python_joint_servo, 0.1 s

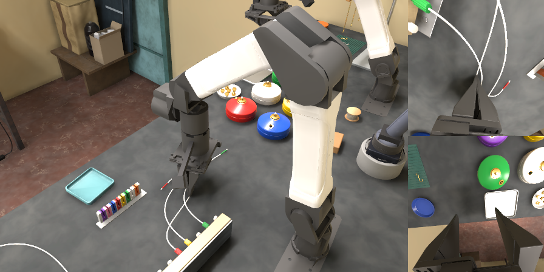R joints 0 30 68 87 87 2, 399 -291 119, -9 5 -100, 4 100 4, 75. L joints 5 9 121 53 92 -72, 326 322 13, -5 3 -100, 97 22 -4, 0. Camera 14 746 625, 41 -64 -65, -84 -54 0
right.servo_j([0.000, 0.526, 1.186, 1.515, 1.525, 0.032])
right.gripper.move(0.075)
left.servo_j([0.094, 0.158, 2.107, 0.926, 1.601, -1.253])
left.gripper.move(0.000)

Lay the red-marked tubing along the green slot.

left.servo_j([0.094, 0.158, 2.107, 0.924, 1.601, -1.253])
